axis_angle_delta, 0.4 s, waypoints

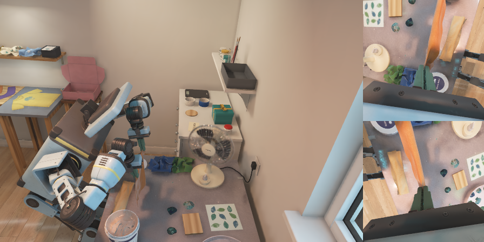R 429 -214 243, 22 19 -96, 97 0 22, 3. L 433 -19 255, 22 -19 -96, -97 1 -23, 2. Base. Camera 631 -1145 1129, 0 86 -52, 100 3 6

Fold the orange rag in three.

right position: 1.6 0.0 -1.2; rotation: -0.09 -1.00 0.01 2.4; gripper: 0.3
left position: 1.6 -0.1 -1.2; rotation: -0.08 -1.00 0.01 2.1; gripper: 0.3
base: 0.0 0.0 0.0
